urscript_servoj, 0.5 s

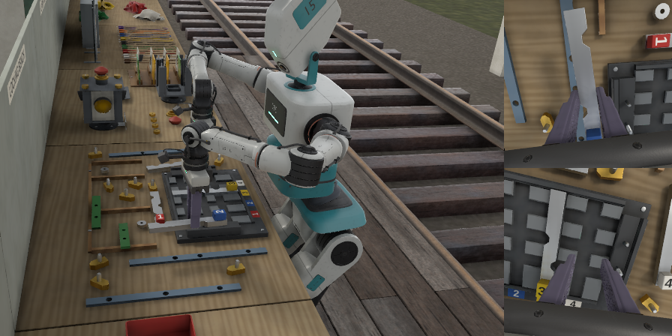R joints 108 31 -99 117 -76 83 -98, 364 -87 101, 0 1 -100, 4 -100 -1, 42. L joints 107 56 -101 103 100 -91 49, 457 284 108, 0 1 -100, 5 -100 -1, 28. Torso joints 281. Base. Camera 729 1620 953, -27 -85 -44, -96 27 7
servoj([1.8824, 0.5412, -1.7226, 2.0427, -1.3252, 1.4548, -1.7097]) # right
rq_move(172) # right
servoj([1.8650, 0.9695, -1.7566, 1.7936, 1.7369, -1.5929, 0.8577]) # left
rq_move(200) # left
set_torso([0.281])
set_base([0.000, 0.000, 0.0000])

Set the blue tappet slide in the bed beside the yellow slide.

servoj([1.8879, 0.8244, -1.7614, 2.0792, -1.3646, 1.5030, -2.0170]) # right
servoj([1.8746, 0.7517, -1.7178, 2.0127, 1.7941, -1.5386, 1.2425]) # left
rq_move(255) # left
set_torso([0.283])
set_base([0.000, 0.000, 0.0003])
